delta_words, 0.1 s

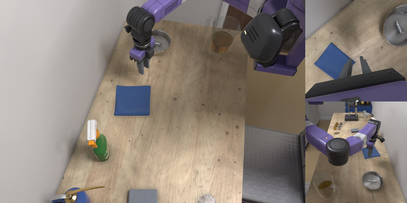R -47 862 689, 0 100 1, 56 -1 83, 28. Camera 950, -1 86 52, 100 1 0

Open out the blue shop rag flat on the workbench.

R left 10 down 6 near 47 cw 3
